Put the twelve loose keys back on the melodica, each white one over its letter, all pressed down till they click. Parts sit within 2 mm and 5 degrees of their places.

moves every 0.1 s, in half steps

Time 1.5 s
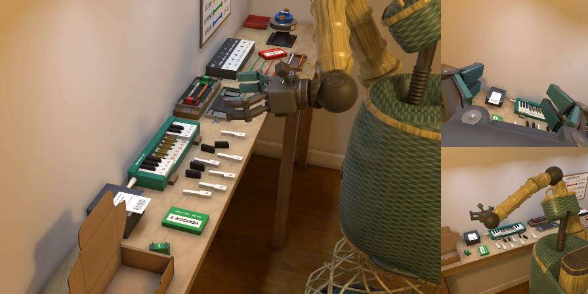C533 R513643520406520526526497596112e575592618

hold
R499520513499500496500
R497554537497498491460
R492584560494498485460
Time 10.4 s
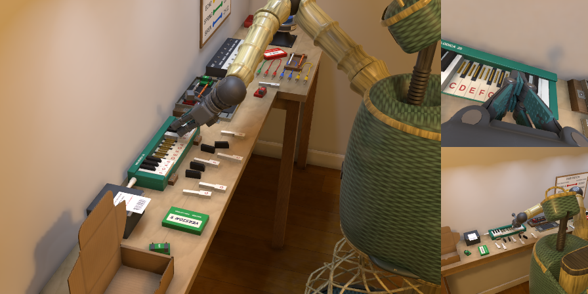C533 R476725619431570521529500596000e565647710

R500510500
R500512500
R498512501
R497510499
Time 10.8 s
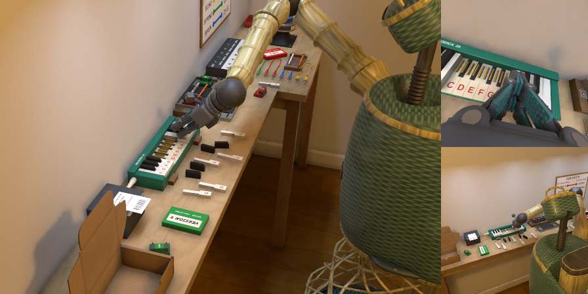C533 R476727620431570521529500596000e564648710

R497510499500500500500
hold
hold
R530504495500504500500
R562496490500508500530
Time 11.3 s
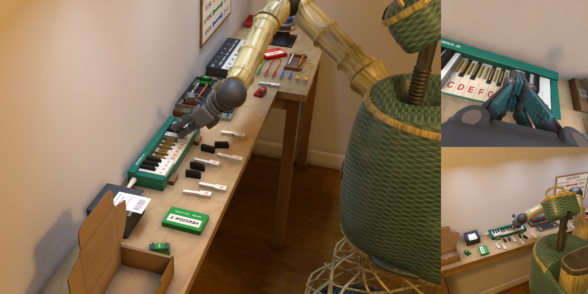C533 R476727620431569521529500596000e565648710

R590492484499510498500
R594488482500512500500
R581496487500512500500
R559500491500508500500
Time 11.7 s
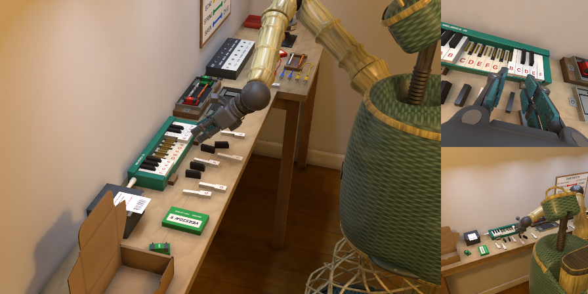C533 R494725617433569526536500593036e567643709

R532502495
hold
hold
hold
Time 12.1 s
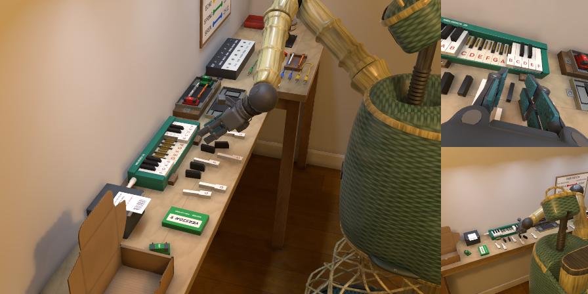C533 R500726616433569527538500592036e567642708

R495516504
R488532507500502500487
R488536507
R492526503500500500485
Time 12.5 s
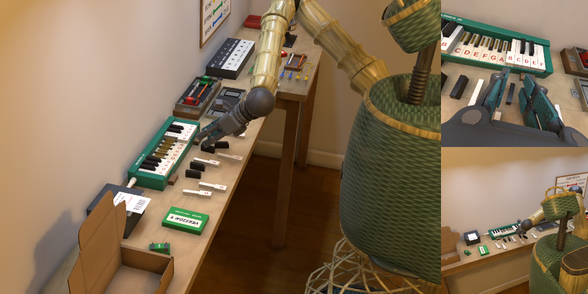C533 R498731617434569528539500592024e564645708

R498514501
R500508500
hold
hold
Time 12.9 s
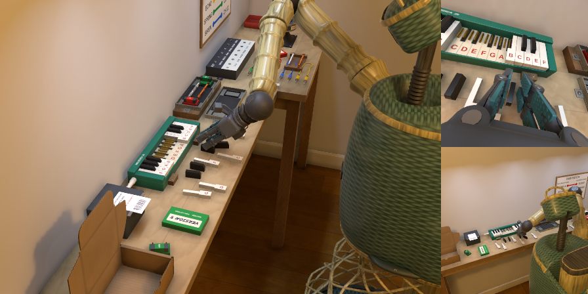C533 R498733617434569528539500592021e564646708

R499500498500500500486
hold
R500500500
hold
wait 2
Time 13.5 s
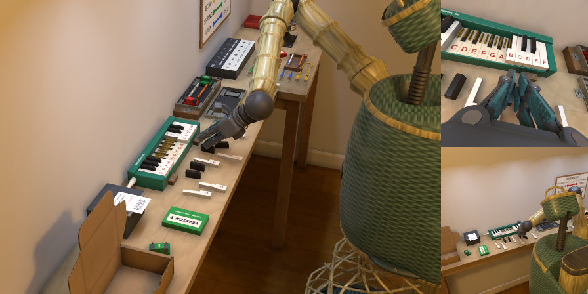C533 R498733617434569528539500592010e564646708

R497458499
R489420498502498499500e533466507
R458408496502494499500
R423426499500490500500
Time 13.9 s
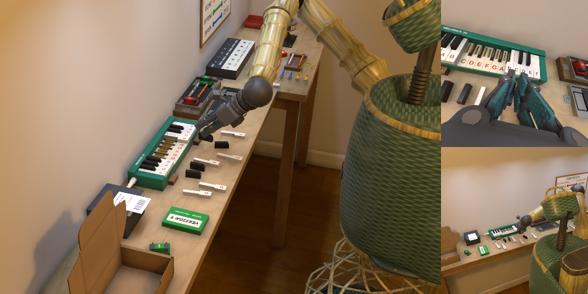C533 R494720617433569527537499593010e568641709

R395462505500488500500
R391496510500488500500
R407518513501490502500
R431526515
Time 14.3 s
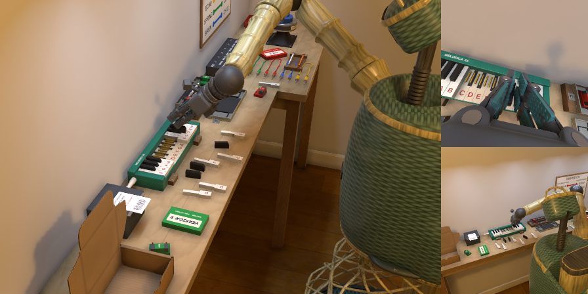C533 R472716618432570522530499596010e566643708

R464518511
hold
hold
hold
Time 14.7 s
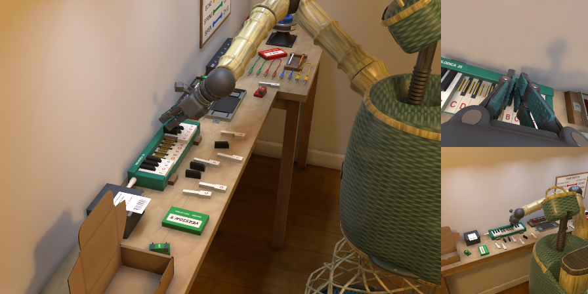C533 R468719620431570521529499596010e564645708

hold
hold
R499502498
R499506498
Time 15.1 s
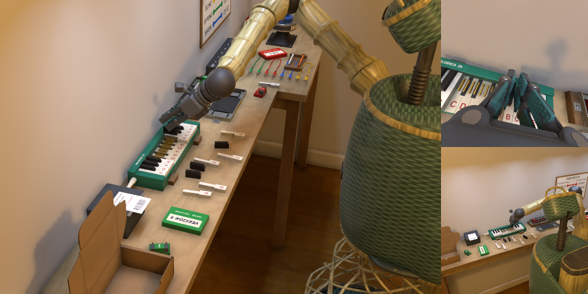C533 R467719620431570521529499596010e564645708

R499508498
R500508500
R498508501
R498510501
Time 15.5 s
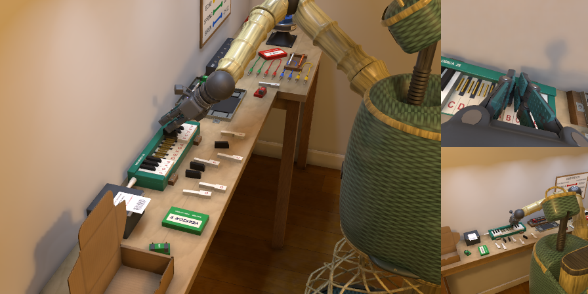C533 R467721620431570521529499596010e563646708

R500510500
R502510499
R502508499
R500510500
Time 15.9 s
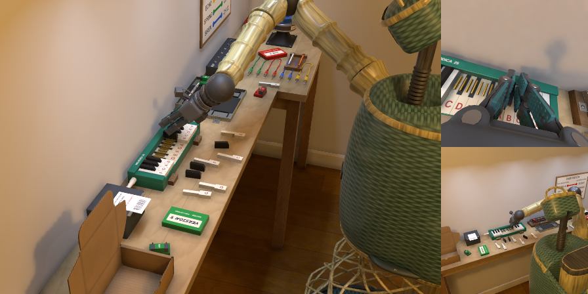C533 R467723620431570521529499596010e563647708

R500508500
hold
hold
hold
R500500500498500501510
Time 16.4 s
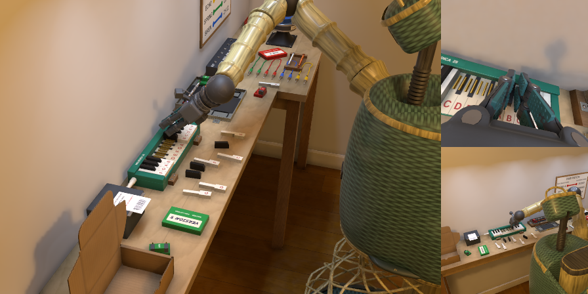C533 R467724620431570521529499596010e562648708

R500500500498500501507
R500500500500500500500
hold
R499496498
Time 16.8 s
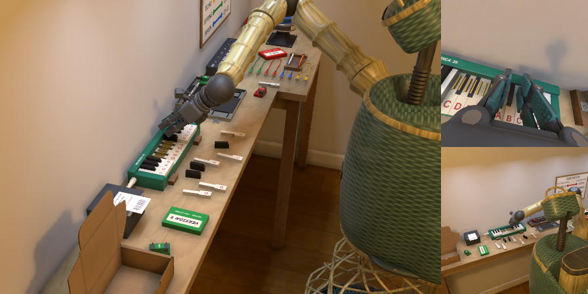C533 R467724620431570521529500596020e563648708

R500492500
R498490501
R498494501500500500481
hold
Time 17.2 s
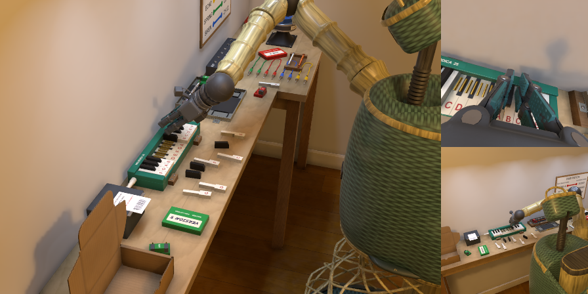C533 R467722620431570521529500596005e563647708

hold
R502502499
R501508497
R499512498e492514503
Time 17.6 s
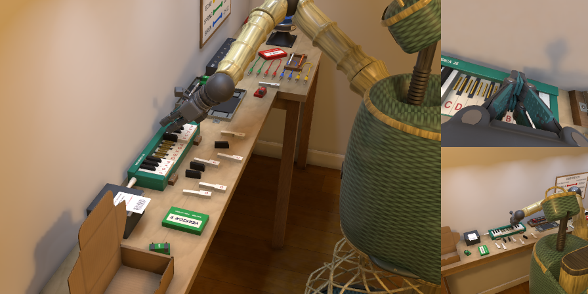C533 R467723620431570521529500596000e563647708

R498512501e496512506
R498512501
R498510501
R498510501
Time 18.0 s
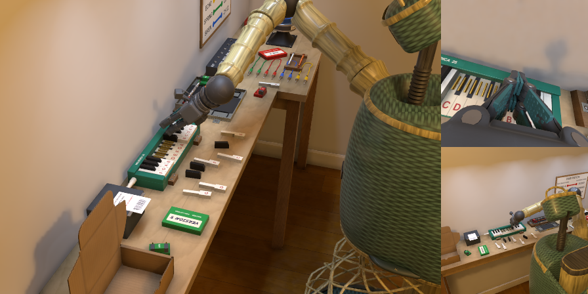C533 R467724620431569521529500596000e562649708

hold
hold
Re500490494
Re503464480
Re508446469
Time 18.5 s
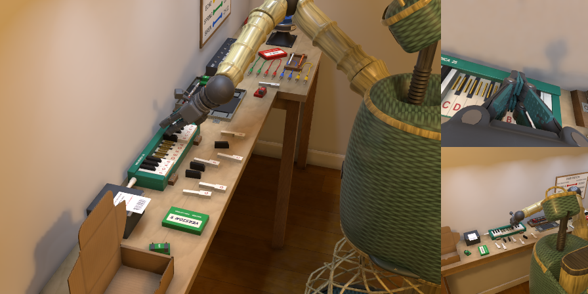C533 R467724620431569521529500596000e563645707

R497510499e510440462
Re510438458
Re509438456
Re509440454
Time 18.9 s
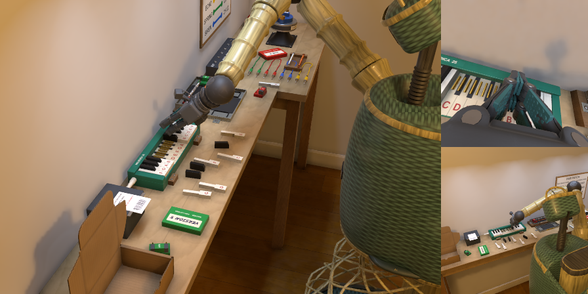C533 R467725620431569521529500596000e565632698

Re509440450
Re510442447
Re510444445
R498510501e506462459
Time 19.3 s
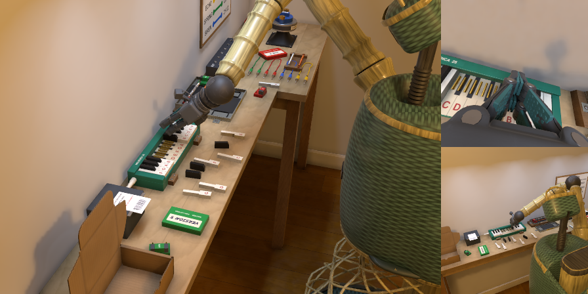C533 R467725620431569521529500596000e568619687

Re501484480
hold
hold
R511498536
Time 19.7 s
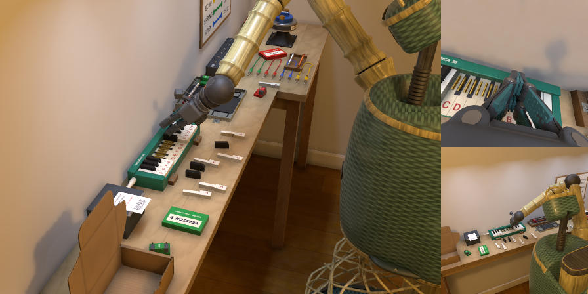C533 R467725620431569521529500596000e569617685

R526486576499498498530
R550476618501500491500
R565472614498498484500
R575480598496498478500
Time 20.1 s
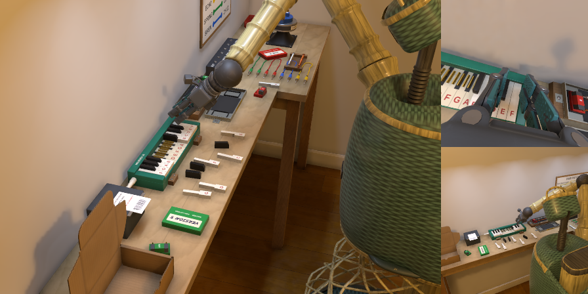C533 R476721640435573518528501596036e587617701

R583490593495498476500
R592496594495500474500
R597498590493498470500
R597498584493498470500e609540571
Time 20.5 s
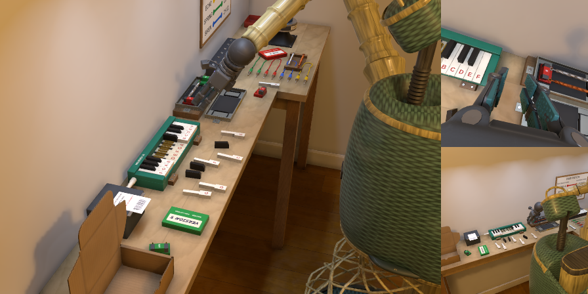C533 R495719659449585513526501597036e611620717

R597500584495498468500e602552569
R598504585495498468500
R597504584493498469500
R597502584495498468500
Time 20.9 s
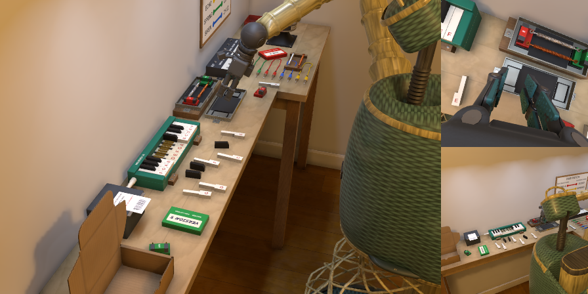C533 R516720677467594507524501597036e634633731

R597500584494498466500
R595502584494498466500
R595502584495498468500
R585504575496498472500e560590535
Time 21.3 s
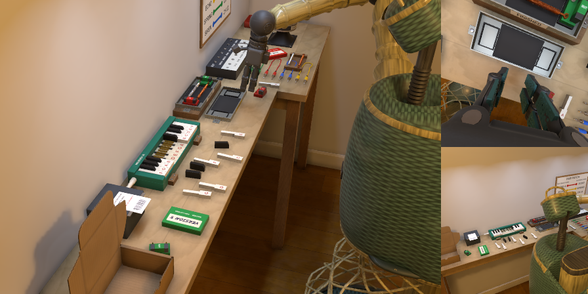C533 R536720695489599501521501598036e652648740

R576504566497500475500e548618542
R569508566498500477500e536634540
R571510576498498477500e531640531
R572516586497498475500e530644523
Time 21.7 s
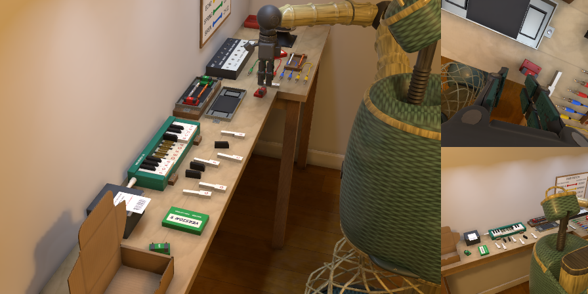C533 R551722710504600498520501598036e662678748

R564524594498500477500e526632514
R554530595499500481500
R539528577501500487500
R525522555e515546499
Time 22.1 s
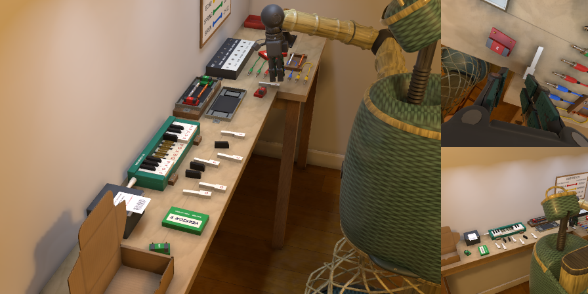C533 R562727727515599496519501598036e668703750

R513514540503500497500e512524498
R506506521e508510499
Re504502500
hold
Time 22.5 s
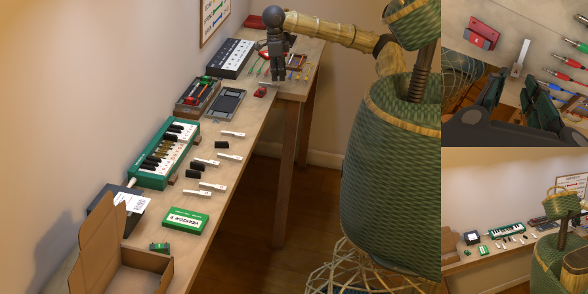C533 R565730735517598496519500598036e669706750

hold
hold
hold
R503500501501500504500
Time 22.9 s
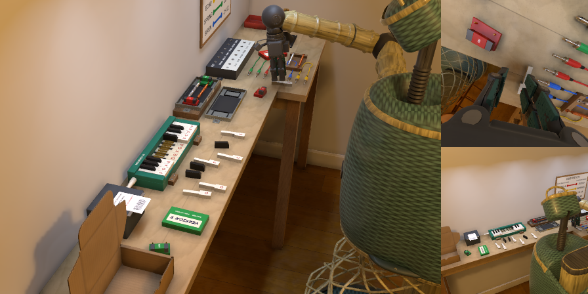C533 R565730734517598497519500598036e669706750

R507496506502498518500e527552492
R512492508505496537500e549590482
R518492508508496550500e574608469
R520490508511496560500e588608455
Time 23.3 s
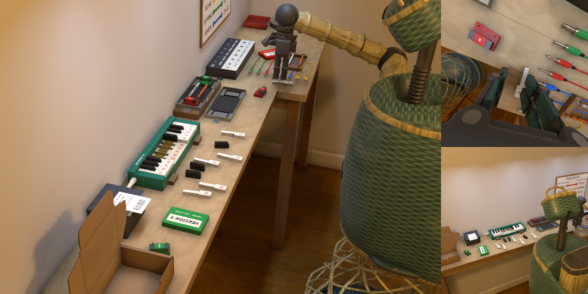C533 R567728736493600500517501599036e679722746

R521492509512496562500e603602443
R520492508510496562500e609590432
R521494509509496559500e604592423
R519498510510496556500e582608416
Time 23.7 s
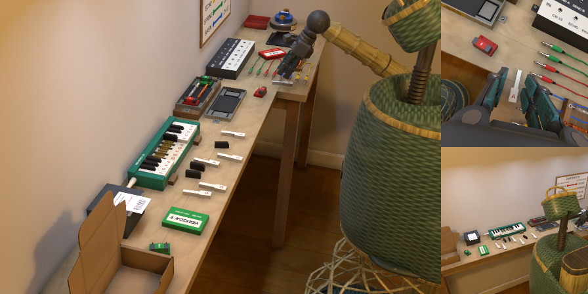C533 R571727738450586507514500599036e701742732

R514502510507496547500
R510506509504496535500
R506506504501498521500
hold
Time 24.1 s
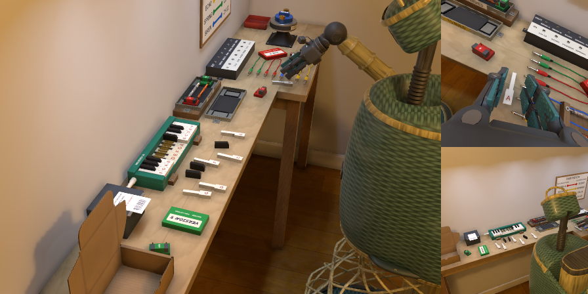C533 R574728740429570509512500599036e709760719

hold
hold
hold
hold
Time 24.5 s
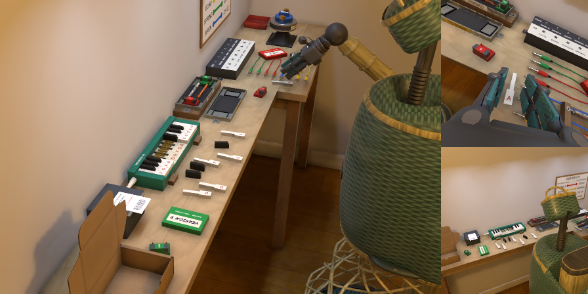C533 R574728740429569509512500599036e709760719

R498500501
hold
hold
hold
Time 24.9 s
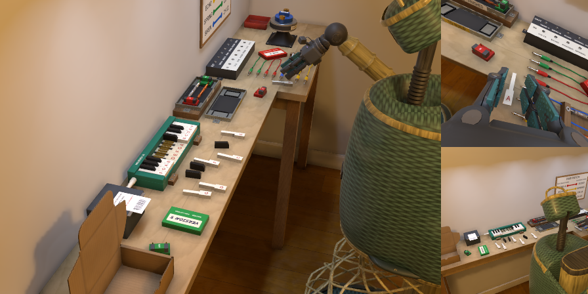C533 R574728740429570509512500599036e709760719

R495514498
R491528499500500500495
R492532501
R494524500500500500492
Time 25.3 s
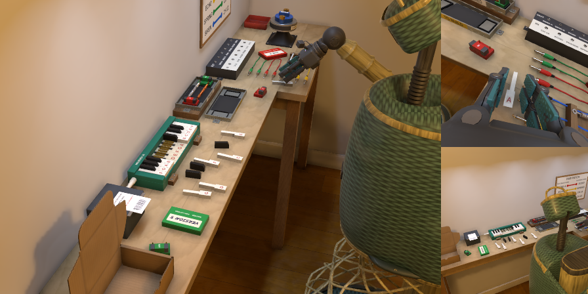C533 R572733740429570508512500599031e710761717

R497516499
R499508498
R500502500
hold
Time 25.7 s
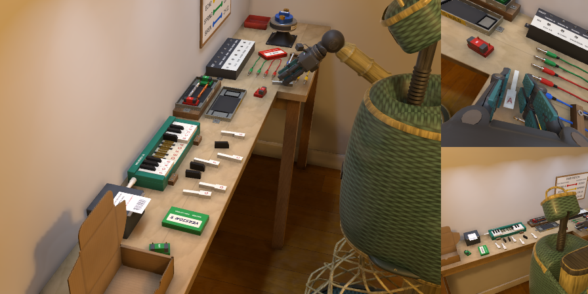C533 R572735740429570508512500599028e711762717

R499500498502500499483
R499500498
hold
hold
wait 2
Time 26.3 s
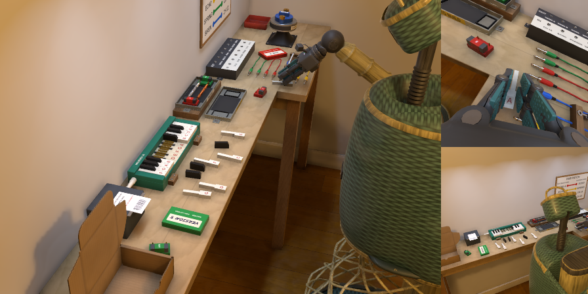C533 R572735740429570509512500599018e711762717

R488472473
R473444444
R455428425
R439428416500500500500
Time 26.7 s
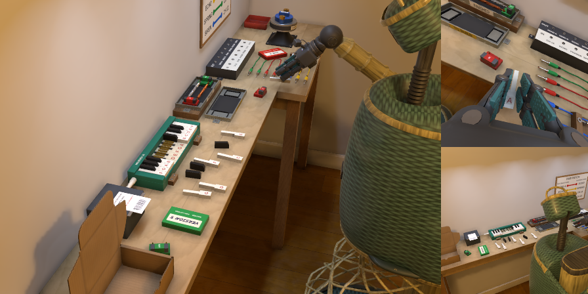C533 R566726731429570509512499599018e706755724

R423438413498502501500
R416452416498504501500
R411466420
R408476419501502502500
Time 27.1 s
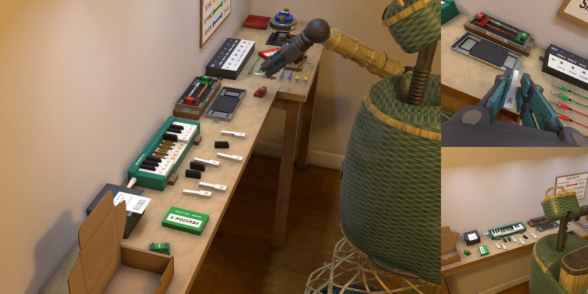C533 R549715713430570511515500599018e690732740

R411486420501504502500
R413492421
R418496424498502501500
R422496422498504501500
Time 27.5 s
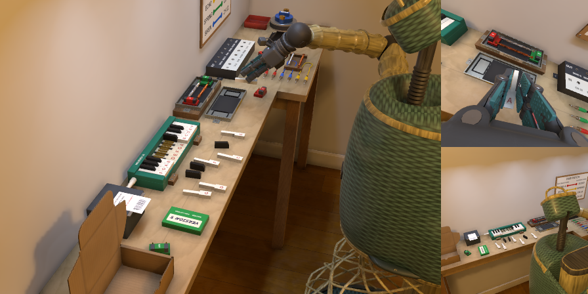C533 R531713697430570513518500598018e670704749

R424498421501504502500
R425498419501504502500
R427500418
R429500417498502501500
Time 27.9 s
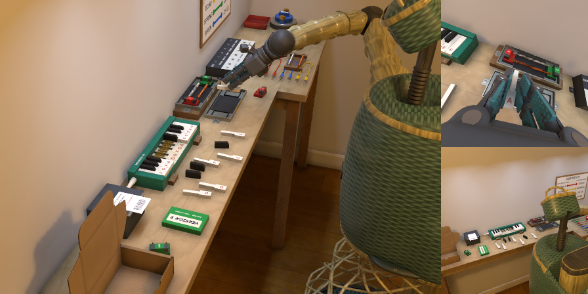C533 R517713682430570515521499598018e646677749

R428502414498504501500
R424502411500504500500
R423504407500504500500
R423504402500504500500
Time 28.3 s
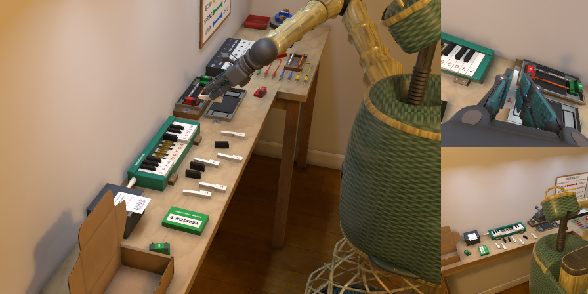C533 R499714661431570518525499597018e617655740

R424506398500504500500
R425508395
R430512392498502501500e370464418
R438514391499504503500e375474416
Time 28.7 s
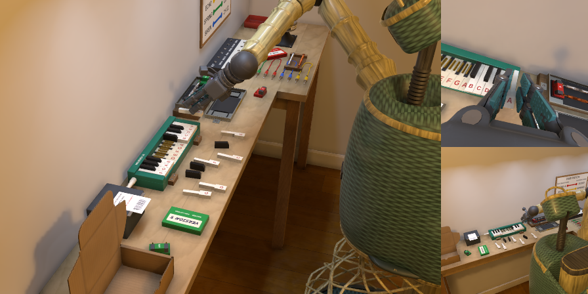C533 R484716639432571520527499596018e588643723

R447520392e385480413
R459522400e404488420
R472522419500500500500
R484514446
